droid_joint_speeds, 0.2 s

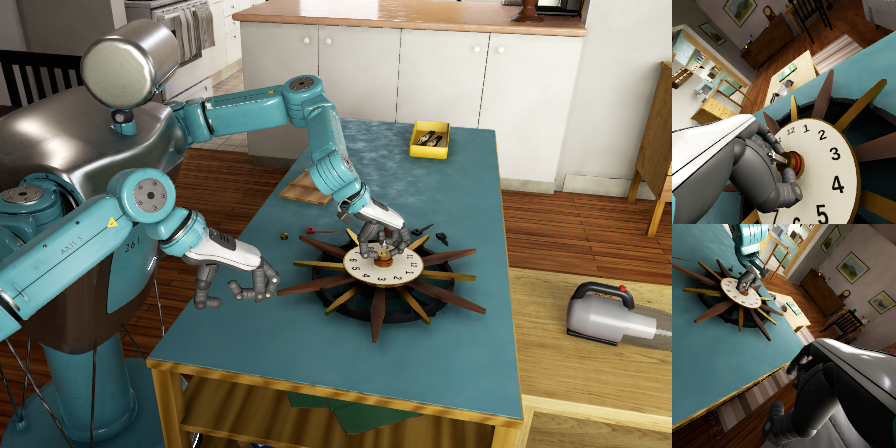R joints 110 77 -59 134 88 -78 33, 500 -262 163, 0 0 -100, 91 42 0, 28, tips 16 17 107, 17 77 107, 6 44 74. L joints 127 19 -107 93 65 -86 105, 667 101 54, 0 1 -100, -88 -48 0, 11, tips 17 -28 107, 17 -65 108, 7 -43 66. Torso joints 54. Base. Camera 772 -893 655, -18 87 -47, 98 21 1

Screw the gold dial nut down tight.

[0.00, 0.00, 0.00, 0.00, 0.00, 0.00, 0.00, 0.70, 0.000, 0.000, 0.000, 0.000, 0.000, 0.000, 0.000, 0.000, 0.000, 0.01, 0.64, 0.00, 0.42, -0.13, 1.23, -1.78, 1.00, 0.000, 0.000, 0.000, 0.000, 0.000, 0.000, 0.000, -0.003, -0.007, 0.000, 0.000, 0.000, 0.00]
